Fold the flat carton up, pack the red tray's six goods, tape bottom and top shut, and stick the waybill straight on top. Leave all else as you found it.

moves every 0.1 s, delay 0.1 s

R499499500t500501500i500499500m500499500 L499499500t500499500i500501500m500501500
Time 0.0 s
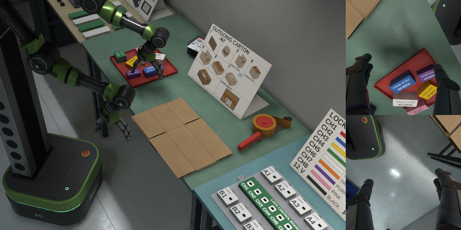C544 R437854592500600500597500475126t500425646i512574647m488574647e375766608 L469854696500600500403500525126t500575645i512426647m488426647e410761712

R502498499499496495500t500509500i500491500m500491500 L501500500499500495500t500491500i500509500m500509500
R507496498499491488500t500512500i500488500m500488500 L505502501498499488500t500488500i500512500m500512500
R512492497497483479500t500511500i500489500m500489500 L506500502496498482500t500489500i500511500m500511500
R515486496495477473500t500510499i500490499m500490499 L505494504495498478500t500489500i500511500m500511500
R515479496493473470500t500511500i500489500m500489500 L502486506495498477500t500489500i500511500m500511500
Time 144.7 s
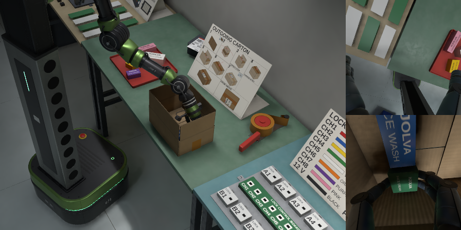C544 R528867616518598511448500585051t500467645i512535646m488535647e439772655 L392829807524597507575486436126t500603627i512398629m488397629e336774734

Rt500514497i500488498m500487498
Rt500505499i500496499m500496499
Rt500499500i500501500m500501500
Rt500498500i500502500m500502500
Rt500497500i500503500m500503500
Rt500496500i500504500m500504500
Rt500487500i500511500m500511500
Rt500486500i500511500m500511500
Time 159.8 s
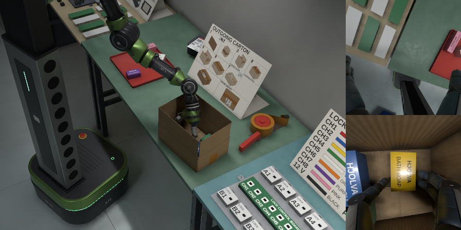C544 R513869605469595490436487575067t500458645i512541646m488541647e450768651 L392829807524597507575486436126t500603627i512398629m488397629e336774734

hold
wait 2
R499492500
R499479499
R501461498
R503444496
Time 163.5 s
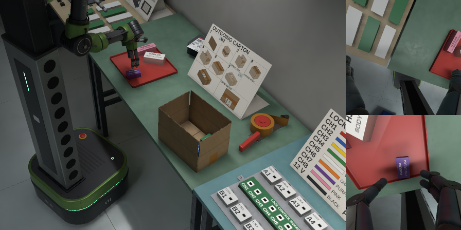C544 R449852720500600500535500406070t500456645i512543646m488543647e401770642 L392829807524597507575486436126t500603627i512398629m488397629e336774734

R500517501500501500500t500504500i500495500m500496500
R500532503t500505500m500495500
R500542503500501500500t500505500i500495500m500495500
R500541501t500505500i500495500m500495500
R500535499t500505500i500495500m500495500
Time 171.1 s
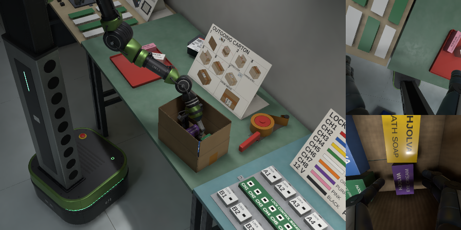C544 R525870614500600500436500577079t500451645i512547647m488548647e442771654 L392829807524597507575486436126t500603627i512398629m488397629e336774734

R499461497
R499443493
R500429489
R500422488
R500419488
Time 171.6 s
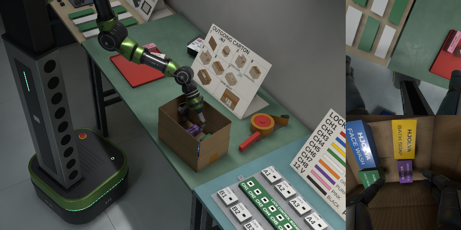C544 R525850612501600500436501577080t500451645i512547647m488548647e435773656 L392829807524597507575486436126t500603627i512398629m488397629e336774734

R500417490
R496422503500504501500
R489433524500511501500
R481452548501525501500
R475473565501541501500
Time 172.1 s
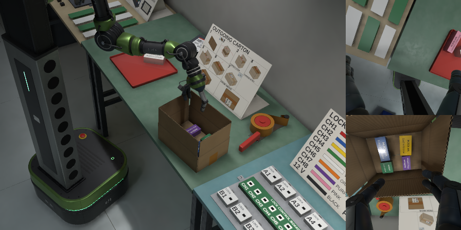C544 R523820613501600500441501581080t500451645i512547647m488548647e431773659 L392829807524597507575486436126t500603627i512398629m488397629e336774734

R472488575501554501500
R471497579500561500500
R470500580501559494500
R469501580503551483500
R467502578509544473500
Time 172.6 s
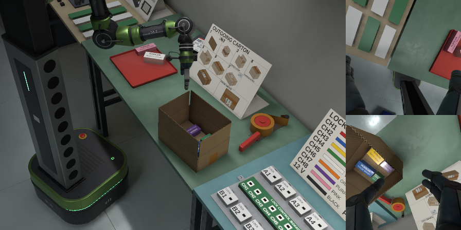C544 R513815645505600501510499599080t500451645i512547647m488548647e425774663 L392829807524597507575486436126t500603627i512398629m488397629e336774734

R466502575517542468500
R467501569526545470500
R471501562532548477500
R475502556536551487500
R479502551538553496500
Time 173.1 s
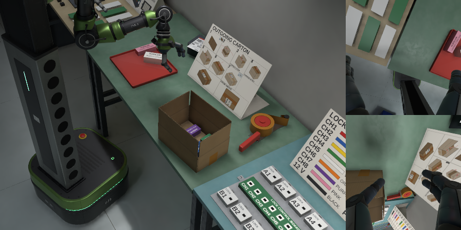C544 R502815675546588510560460570080t500451645i512547647m488548647e404773658 L391829807524597507575486436126t500603627i512398629m488397629e336774734

R482502548538554505500
R482502547536554513500
R482501549532554521500
R481500553528552529500
R480500561519550535500
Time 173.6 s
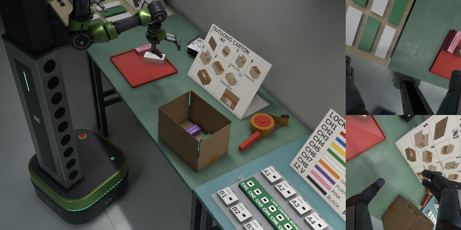C544 R495816695548586515588454486080t500451645i512547647m488548647e404773657 L392829807524597507575486436126t500603627i512398629m488397629e336774734

R478501569508546541500
R475502576500543540500
R473504580495543534500
R471511580495548524500
R470522578497554514500
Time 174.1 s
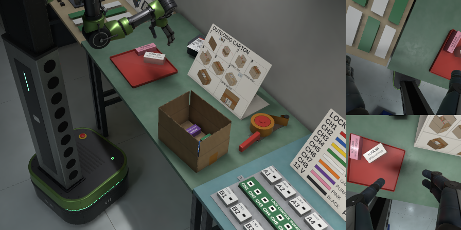C544 R486817724508600503570496429080t500451645i512547647m488548647e423774665 L392829807524597507575486436126t500603627i512398629m488397629e336774734

R471536570500560506500
R475551559501563502500
R481565544502557500500
R488576530503545499500
R493568518503529499500
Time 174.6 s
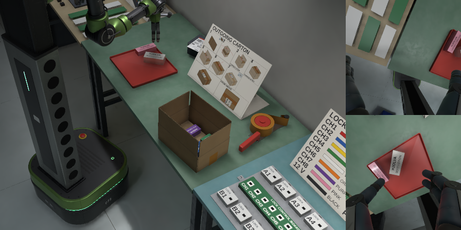C544 R477835749499600497497497400080t500451645i512547647m488548647e422774666 L392829807524597507575486436126t500603627i512398629m488397629e336774734

R496545509
R498521503502507499500
hold
hold
hold
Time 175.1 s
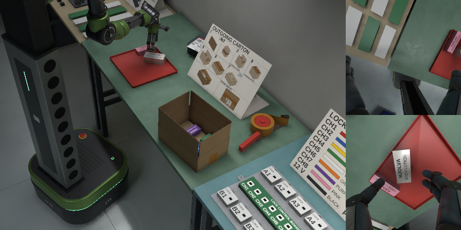C544 R475850753499600500477500403080t500451645i512547647m488548647e423774667 L392829807524597507575486436126t500603627i512398629m488397629e336774734

R501516500t500505500i500496500m500496500
R503532501500501500500t500506500i500495500m500495500
R503542501i500495500m500495500
R502541500t500505500i500495500m500495500
R501534500t500505500i500495500m500495500
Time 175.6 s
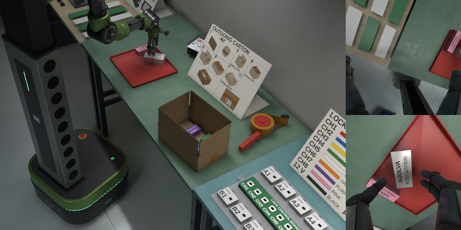C544 R476861753499600500477500403069t500457645i512542647m488543647e425774671 L392829807524597507575486436126t500603627i512398629m488397629e336774734

R500527499t500505500i500495500m500495500
R499516499t500505500i500495500m500495500
R499508498t500505500i500495500m500495500
Rt500505500i500495500m500495500
Rt500505500i500495500m500495500
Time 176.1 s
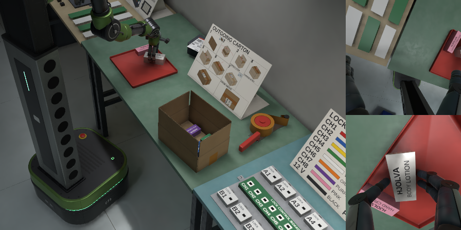C544 R476869753499600500477500403055t500464645i512536647m488536647e427773674 L392829807524597507575486436126t500603627i512398629m488397629e336774734

Rt500505500i500495500m500495500
Rt500505500i500495500m500495500
Rt500499500i500495500m500495500
R499498499t500504499i500497499m500497499
R499487500t500511497i500492498m500492498
R500472500t500519495i500488497m500488497
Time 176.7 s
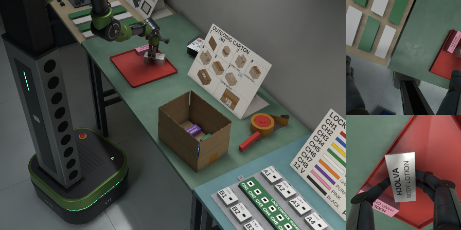C544 R476868753499600500477500403046t500468645i512531646m488531646e427773673 L392829807524597507575486436126t500603627i512398629m488397629e336774734

R500450500t500520495i500487497m500487497
R499432499i500486497m500486497
R499420499i500485497m500485497
R499416499
R500416499
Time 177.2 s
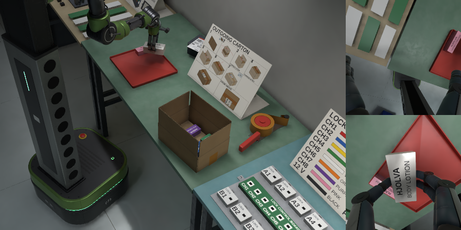C544 R476842753500600500477500403045t500470645i512531647m488531646e422774666 L392829807524597507575486436126t500603627i512398629m488397629e336774734

R501417497
R503424488
R506436474
R512458453
R517480435
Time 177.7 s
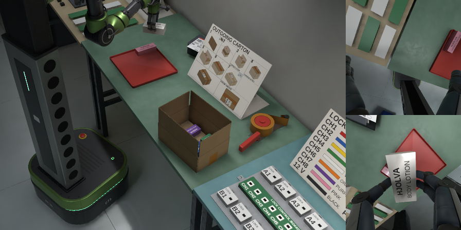C544 R478815749500600500476500403045t500470645i512531647m488531647e420774664 L392829807524597507575486436126t500603627i512398629m488397629e336774734

R521494424
R522501420
R522503419
R522503420499497500500
R520503427499484499500
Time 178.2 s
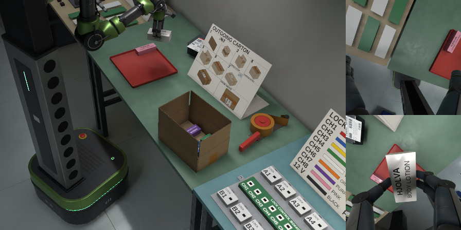C544 R487813715499600501477500403045t500470645i512531647m488531647e409774657 L392829807524597507575486436126t500603627i512398629m488397629e336774734

R518503434499468499500
R516502441500454497500
R516502444500446493500
R514502445498446481500
R512502445496450470500
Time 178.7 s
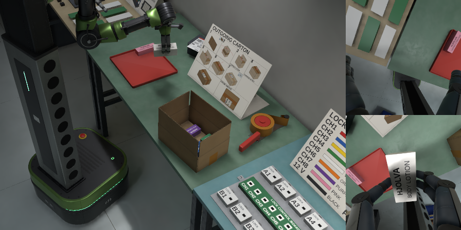C544 R493814692505600501527499404045t500470645i512531647m488531647e411774662 L392829807524597507575486436126t500603627i512398629m488397629e336774734

R509502448491452465500
R507502453484452466500
R507502460477449471500
R507502464472448477500
R508501468468447485500
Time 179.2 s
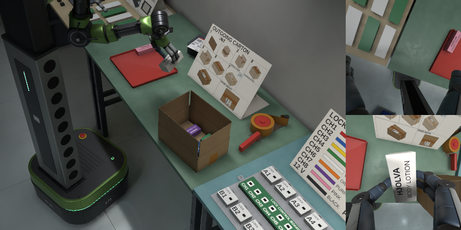C544 R498815672547588502575461446045t500470645i512531647m488531647e399772663 L392829807524597507575486436126t500603627i512398629m488397629e336774734

R508501469466447491500
R508501470465446498500
R508501469465446503500
R509501467466447510500
R511500465468448517500
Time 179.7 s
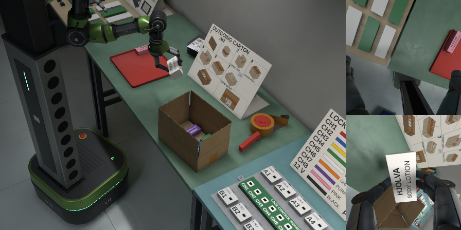C544 R502815660553585502580449531045t500470645i512531647m488531647e402773662 L392829807524597507575486436126t500603627i512398629m488397629e336774734

R514500461472449525500
R516500456477451531500
R518501449485452535500
R518501445491451534500
R517500444494447525500
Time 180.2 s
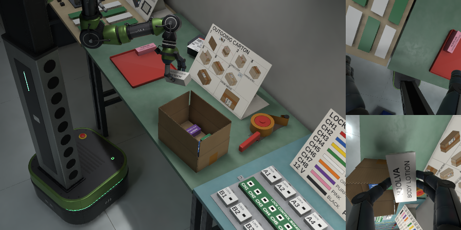C544 R507816643518598500545492589045t500470645i512531647m488531647e422774663 L392829807524597507575486436126t500603627i512398629m488397629e336774734

R515500445496442514500
R513500447497438505500
R512501448498438501500
R514501444498443499500
R516501442498453498500 L499500500
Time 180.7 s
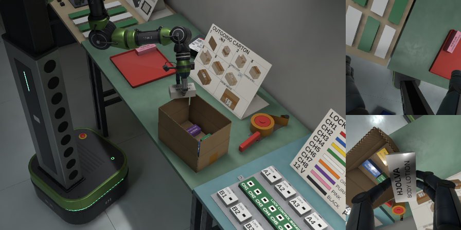C544 R512817621499600502466498594045t500470645i512531647m488531647e425774661 L392829807524597507575486436126t500603627i512398629m488397629e336774734

R513500454498469498500
hold
R503499489499493499500
R500499497
hold
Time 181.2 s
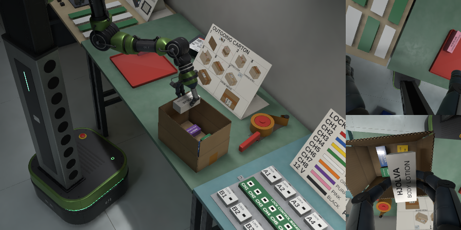C544 R516818607499600500436499577045t500470645i512531647m488531647e428774658 L392829807524597507575486436126t500603627i512398629m488397629e336774734

R498499500500500499500
hold
R499499499
R500508499
R500524500500501500500
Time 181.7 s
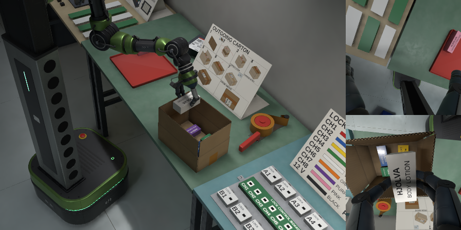C544 R516818607500600500435500576045t500470645i512531647m488531647e428774659 L392829807524597507575486436126t500603627i512398629m488397629e336774734

R499542501500502500500
R499555501
R498562500
R499564500
R498561500
